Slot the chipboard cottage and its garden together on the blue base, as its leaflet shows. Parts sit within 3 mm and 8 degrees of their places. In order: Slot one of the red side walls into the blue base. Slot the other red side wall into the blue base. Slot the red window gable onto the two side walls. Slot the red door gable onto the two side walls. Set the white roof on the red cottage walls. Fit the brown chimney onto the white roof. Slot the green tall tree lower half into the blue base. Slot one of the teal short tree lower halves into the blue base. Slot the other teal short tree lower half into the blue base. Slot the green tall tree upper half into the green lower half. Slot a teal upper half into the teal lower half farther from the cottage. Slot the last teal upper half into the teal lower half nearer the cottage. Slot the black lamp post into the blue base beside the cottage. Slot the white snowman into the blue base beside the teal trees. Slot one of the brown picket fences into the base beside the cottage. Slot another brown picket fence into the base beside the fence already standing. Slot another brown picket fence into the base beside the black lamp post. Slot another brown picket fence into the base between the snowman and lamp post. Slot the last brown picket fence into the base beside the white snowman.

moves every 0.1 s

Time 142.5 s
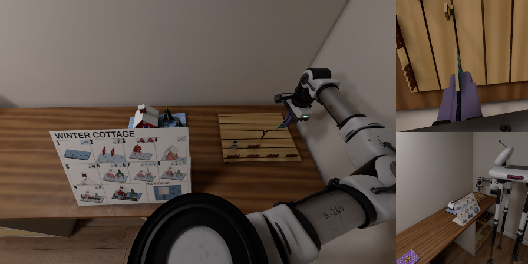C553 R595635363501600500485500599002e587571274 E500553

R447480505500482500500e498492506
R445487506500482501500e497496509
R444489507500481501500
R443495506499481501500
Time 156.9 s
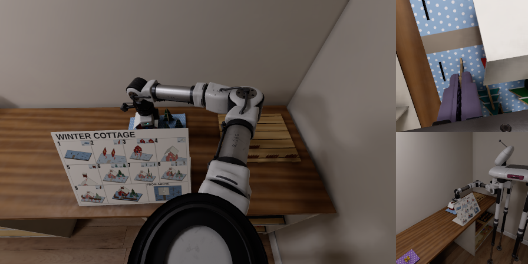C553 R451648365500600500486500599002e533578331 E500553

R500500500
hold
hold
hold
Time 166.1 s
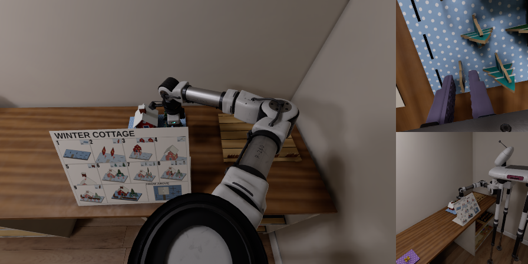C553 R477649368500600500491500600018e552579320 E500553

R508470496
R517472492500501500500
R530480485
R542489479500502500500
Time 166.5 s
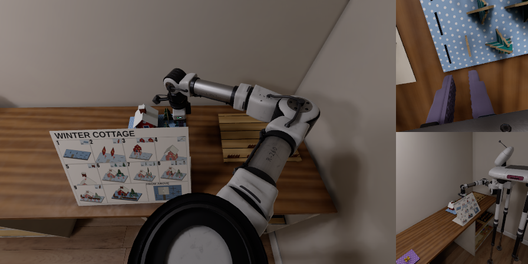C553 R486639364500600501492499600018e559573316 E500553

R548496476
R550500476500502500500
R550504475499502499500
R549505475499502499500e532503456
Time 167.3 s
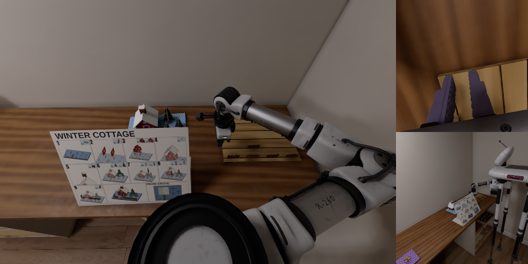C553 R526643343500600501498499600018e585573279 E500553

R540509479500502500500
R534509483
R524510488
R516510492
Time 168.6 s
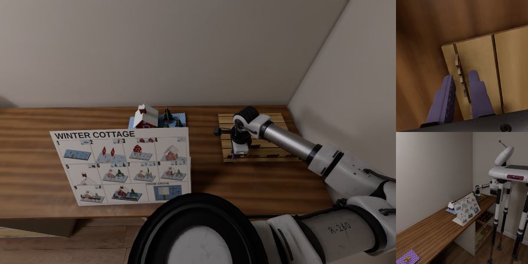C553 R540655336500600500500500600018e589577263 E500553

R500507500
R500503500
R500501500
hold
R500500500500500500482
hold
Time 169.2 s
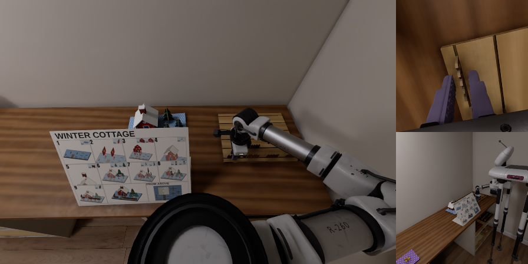C553 R540656336501600500500500600018e589578263 E500553

hold
hold
hold
hold
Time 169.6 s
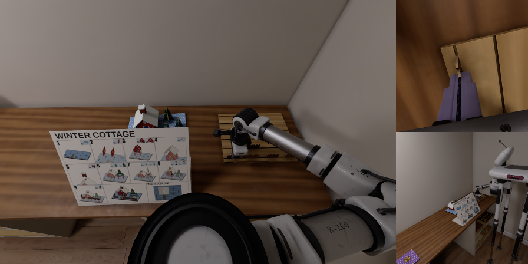C553 R540656336501600500500500600002e589578263 E500553

hold
hold
R499490501e500498500
R497479502500498500500e500493501
R490472510500492500500
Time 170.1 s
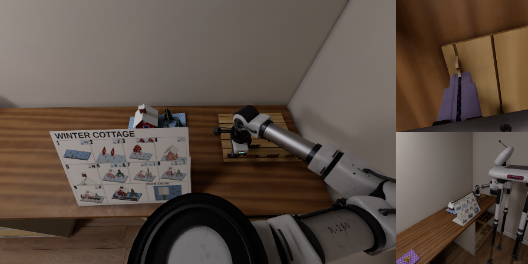C553 R540652336501600500499500600002e589576263 E500553

R481471518500486500500
R473474523499482500500
R470479523499481500500
R467482521500481500500
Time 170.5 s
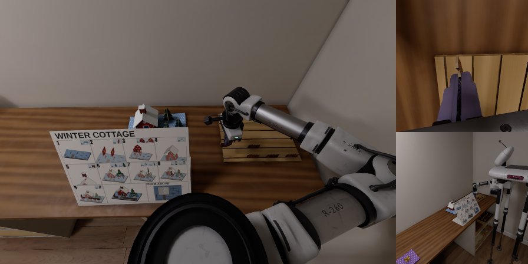C553 R530642345501600500476500597002e586571276 E500553

R466484520500481501500
R463485519500480501500
R462486518500480500500
R460486517501481500500
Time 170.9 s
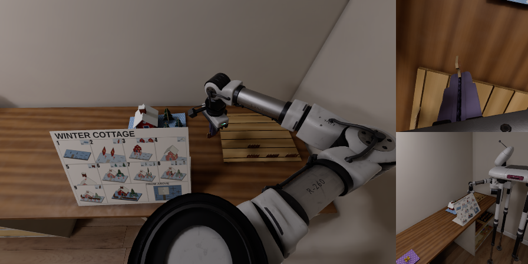C553 R515635353500600500450500586002e579568291 E500553

R458487515501481500500
R455487514500481500500
R453487513500480500500e471499536
R451487511500480500500
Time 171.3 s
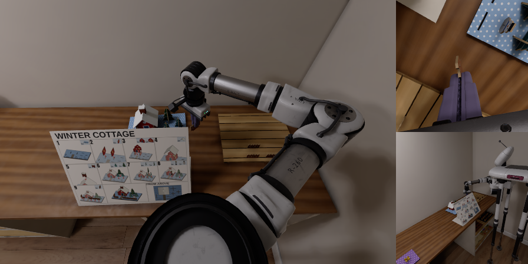C553 R497629359500600500428500569002e569566306 E500553

R449487509500481501500
R448487508500481501500
R447489508500481500500
R445491506500481500500
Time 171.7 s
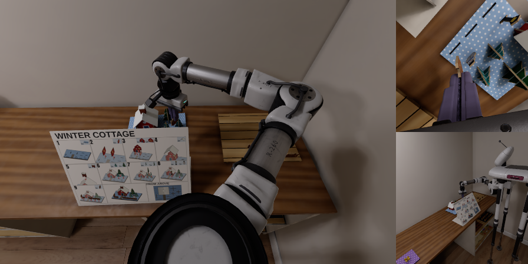C553 R475624363500600500411500546002e554565319 E500553

R444492505500482500500
R444495503501482500500
R444498502501483501500
R444503501500483501500
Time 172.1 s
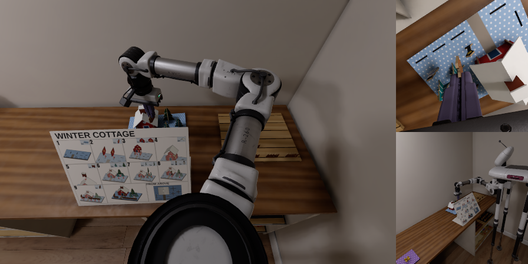C553 R452622364500600500402500522002e535564330 E500553

R445509500500484500500
R448518499500485500500
R452526499500486500500
R460535499500489501500
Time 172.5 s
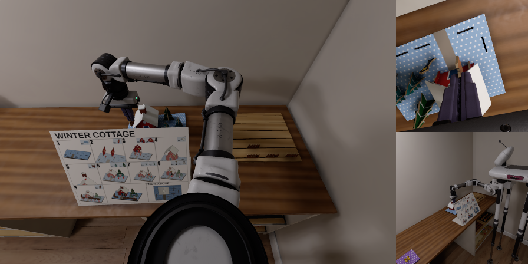C553 R430629365500600500400500500002e515567336 E500553

R469542499501492501500
R481543499501495500500
R489539499500497500500
R495530499
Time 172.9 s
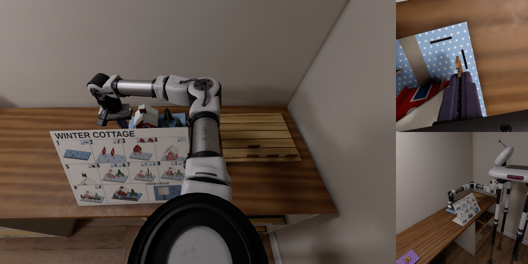C553 R421645364500600500400500491002e505576337 E500553

R499522500
R501512500
hold
hold
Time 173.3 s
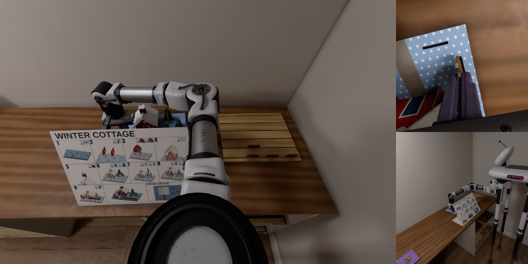C553 R420652364500600500400500491002e505579337 E500553

hold
R499501500
R498504500500499500500
R498505500
R499504500
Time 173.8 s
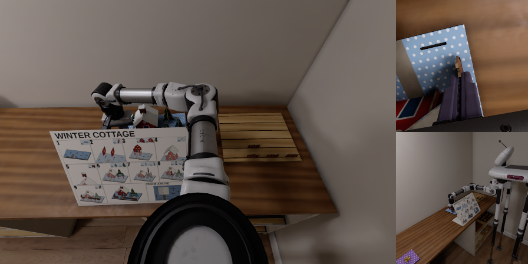C553 R420653364500600500400500490002e504580337 E500553

R500505500
R500506499
R500508499
R500508500
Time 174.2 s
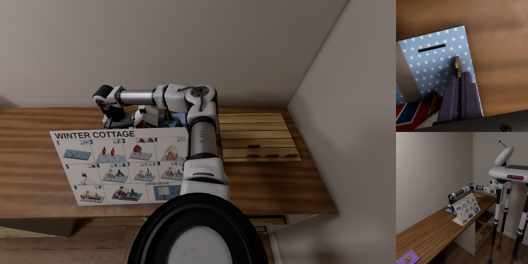C553 R420656364500600500400500490002e504581337 E500553

hold
hold
R500501500
R500501500500500500516
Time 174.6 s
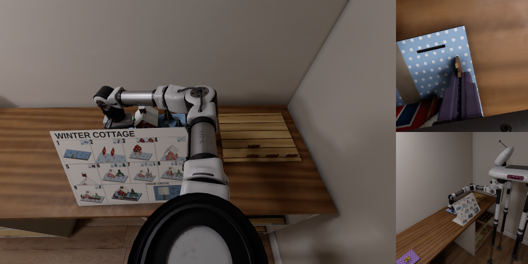C553 R420656364500600500400500490002e504581337 E500553

R500500500
R500499500
hold
hold
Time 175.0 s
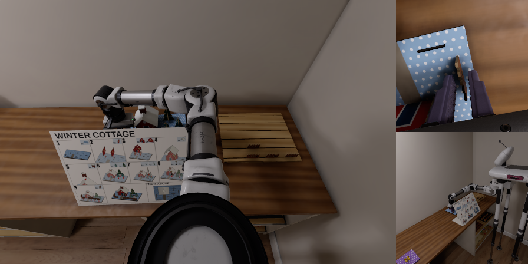C553 R420656364500600500400500490018e504581336 E500553

hold
hold
hold
hold
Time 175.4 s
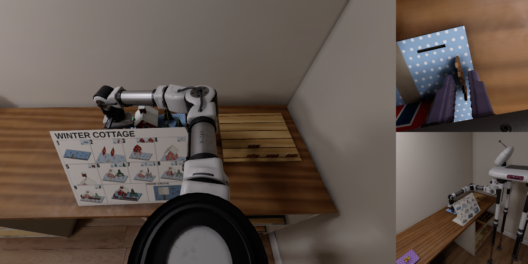C553 R420656364500600500400500490018e504581336 E500553

hold
hold
hold
R500487500e503496500
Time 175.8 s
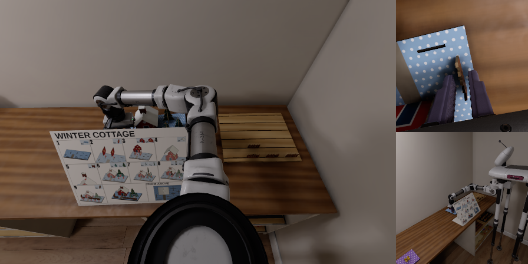C553 R420656364500600500400500490018e504581336 E500553

R500472500e505490500
R502457500501501500500
R507450500500502500500
R519451500500506500500
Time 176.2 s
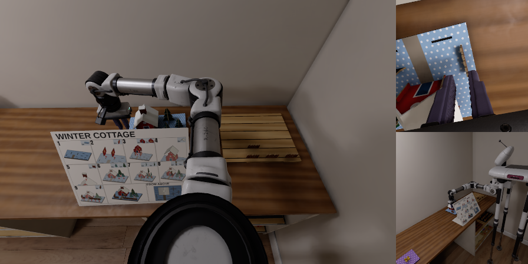C553 R422638364500600500400500493018e506575337 E500553

R533458500500511500500
R546468499500515500500
R552476498500517500500
R556484497499518500500
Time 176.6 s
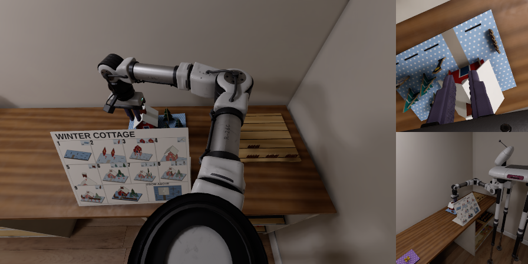C553 R441626363499600501401499514018e523567334 E500553

R557489496499519500500
R558493495500519499500
R557495494500519499500
R557497493499519500500
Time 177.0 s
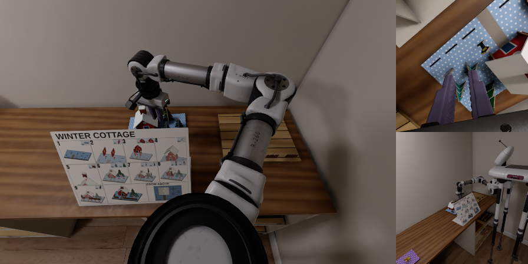C553 R464623361500600501409500541018e544564325 E500553

R558499493499519500500
R558500492500520500500
R557501491500520500500
R557502490500519500500e538502462
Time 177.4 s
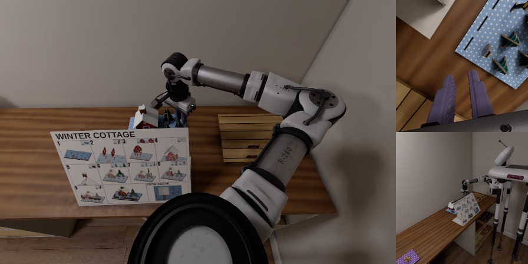C553 R488623357499600501424499564018e563563311 E500553

R557504489499519499500e536503460
R557504488499519499500e533502458
R556504488500519500500e531503456
R556506487500519500500
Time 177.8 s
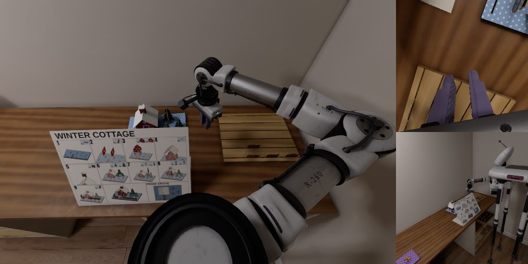C553 R512624352500600501444499583018e577564293 E500553

R556508486500519500500
R556510485499519499500
R555510485499519499500
R554513484500518500500
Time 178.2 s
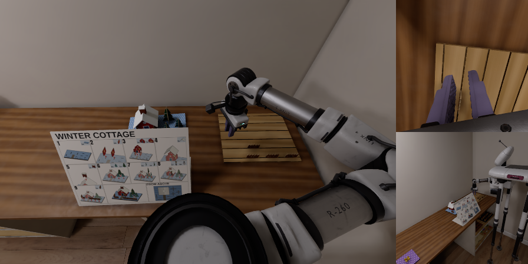C553 R535628345500600500469500595018e586566274 E500553

R553516483500518500500
R550521483500518500500
R547525485500516500500
R538530487500513500500
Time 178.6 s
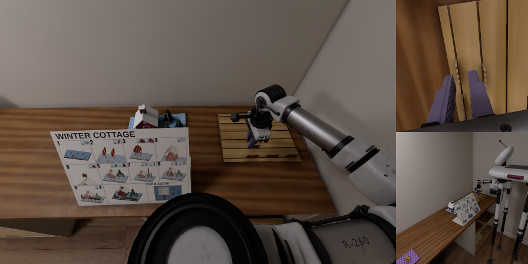C553 R556638338499600500492500600018e590570257 E500553

R528531490500510499500
R516528494500506499500
R508522498
R502513500
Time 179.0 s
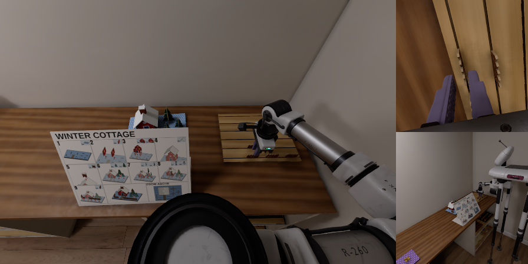C553 R562649336500600500500500600018e591575252 E500553

R500505500500500500500
hold
hold
R499505500
R499511500e500508500
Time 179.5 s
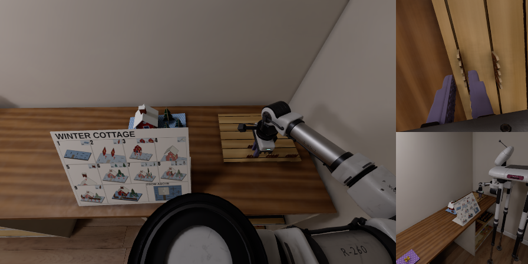C553 R562650336500600500500500600018e591576252 E500553

R499516500e499513502
R500516500
R500512500
R500508500
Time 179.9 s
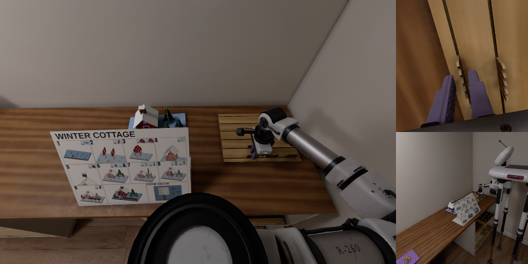C553 R561656336500600500500500600018e591580253 E500553

hold
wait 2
R500500500500500500482
hold
hold
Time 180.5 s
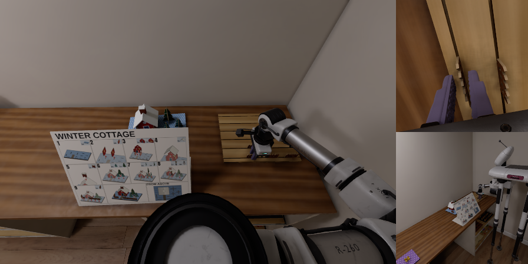C553 R561657336500600500500500600018e591580253 E500553

hold
hold
hold
hold
hold
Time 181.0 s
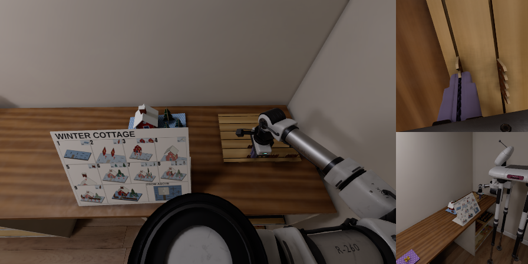C553 R561657336500600500500500600002e591580253 E500553

R500490500
R497480501
R484476505
R468478510500499500500
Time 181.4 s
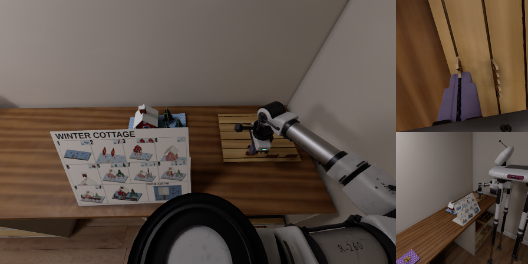C553 R557649337500600500500500600002e591577254 E500553

R455484513
R450490515500499500500
R447495514500499500500
R446497514500499500500e489505542
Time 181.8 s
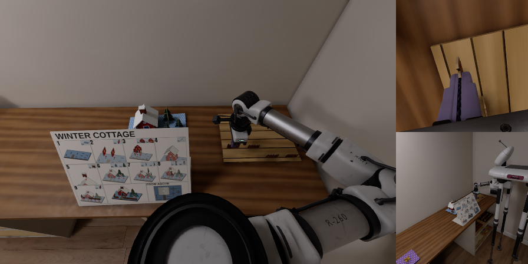C553 R536645343501600500498500600002e588575268 E500553

R445499513500499500500
R445500512500499501500
R446501510500499501500
R445501509500499500500
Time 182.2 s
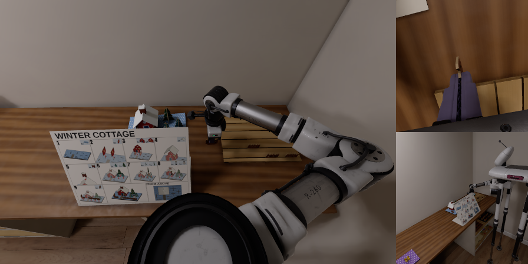C553 R514645348500600500497500600002e581576287 E500553

R445502509500499500500
R445502509
R445502507500498501500e468509540
R445501506
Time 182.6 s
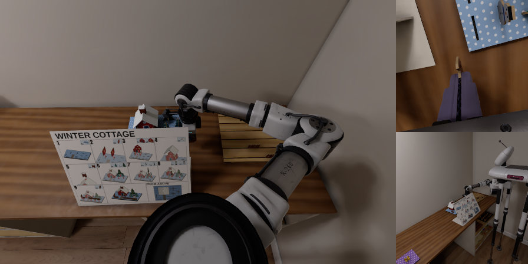C553 R493645352500600500495500600002e569578305 E500553

R445502506501499500500
R445502505501499500500
R444502504
R444502503500499500500
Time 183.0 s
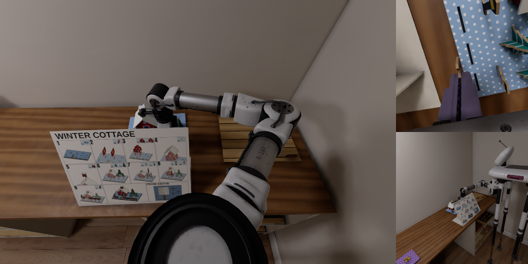C553 R467646354500600500494500600002e553580320 E500553

R444502502500499500500
R445503501e455507523
R446504500500499501500
R447505500
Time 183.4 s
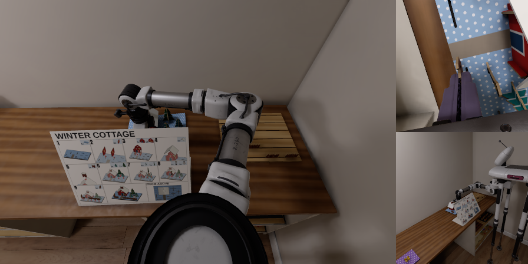C553 R445648355500600499492501600002e533582330 E500553

R453505499501499500500
R461506499501499500500
R472507499
R481508499
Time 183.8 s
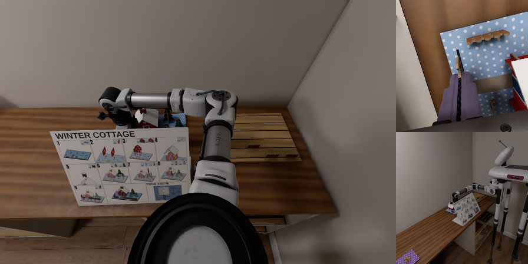C553 R430650354500600500491500600002e518583335 E500553

R491505499
hold
hold
R500502500500499500500
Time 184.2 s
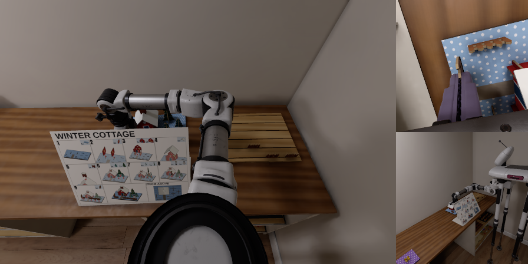C553 R428651354500600500491500600002e515584335 E500553

R499505500
R500509500
R500510500
R500510500
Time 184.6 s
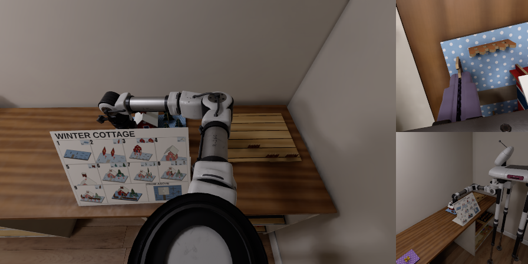C553 R428655354500600500490500600002e515585335 E500553

R500508500
R500505500
R500502500
hold
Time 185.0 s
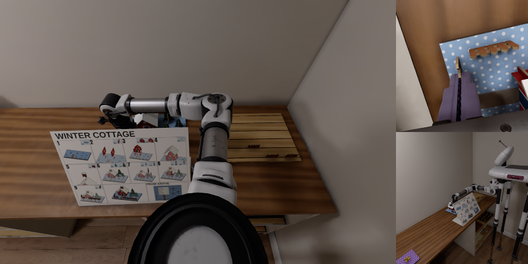C553 R428656354500600500490500600002e515586335 E500553

hold
hold
R500501500500500500516
R500500500
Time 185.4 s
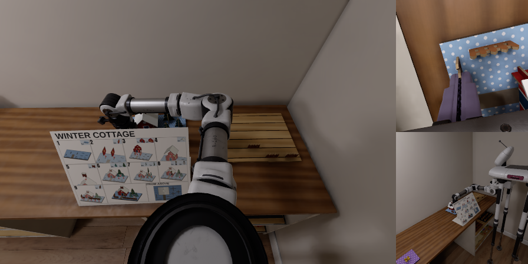C553 R428656354500600500490500600002e515586335 E500553

hold
hold
hold
hold
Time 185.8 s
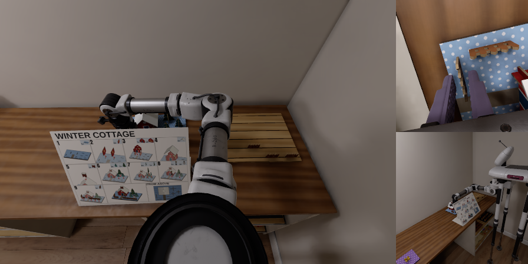C553 R428656354500600500490500600018e515586335 E500553

hold
hold
hold
hold
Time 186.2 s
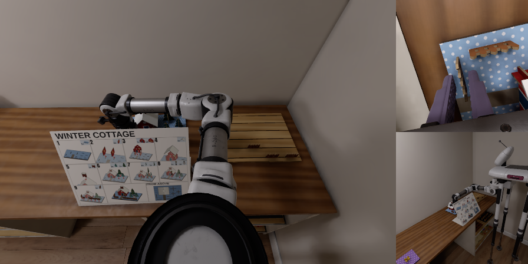C553 R428656354500600500490500600018e515586335 E500553

hold
R500489500
R503478500
R515473500
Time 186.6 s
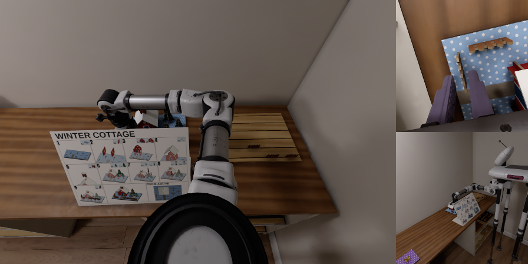C553 R429650354500600500490500600018e516584335 E500553

R530475499e530490495
R544481499500501500500e542494490
R553488499
R556493499499501500500
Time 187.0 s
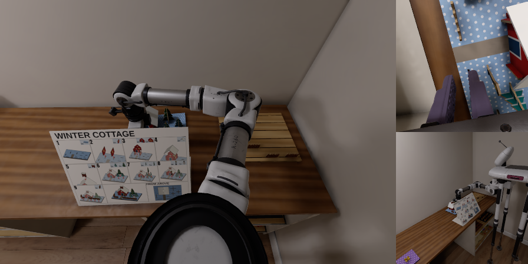C553 R448643353500600501491499600018e532580331 E500553

R557496498499501500500
R557498498
R557500498500501500500
R557500498500502500500
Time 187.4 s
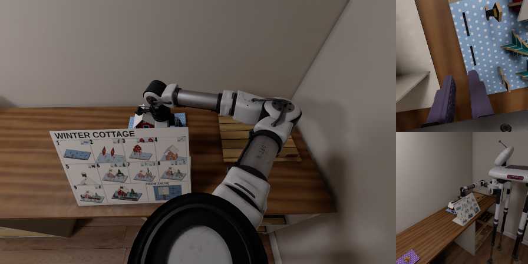C553 R471642352499600500493500600018e553579320 E500553

R557500498e541500466
R557501498500501499500
R557501499500501499500
R557501499
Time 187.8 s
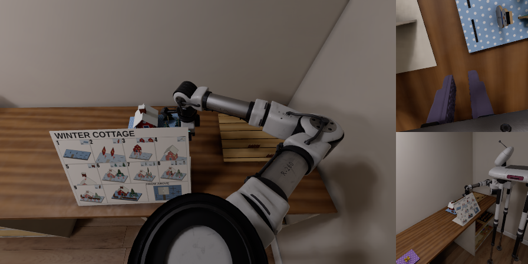C553 R495643351500600501495499600018e569578305 E500553

R557501498499501500500
R556502498499501500500
R556502498500502500500e523501460
R557502498
